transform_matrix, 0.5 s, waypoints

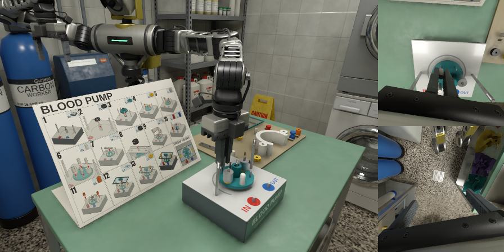R 295 -172 314, 0 0 -100, 0 100 0, 110. L 511 515 128, 0 0 -100, -80 60 0, 11. Base. Camera 1026 580 440, -88 -26 -40, -29 96 1
right matrix: -1.000 0.001 0.003 0.295 0.001 1.000 0.000 -0.172 -0.003 0.000 -1.000 0.314; gripper: 0.110
left matrix: -0.604 -0.797 0.005 0.511 -0.797 0.604 0.001 0.515 -0.003 -0.003 -1.000 0.128; gripper: 0.011
base: 0.000 0.000 0.000

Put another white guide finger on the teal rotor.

left matrix: -0.604 -0.797 0.005 0.509 -0.797 0.604 0.001 0.515 -0.004 -0.003 -1.000 0.119; gripper: 0.000
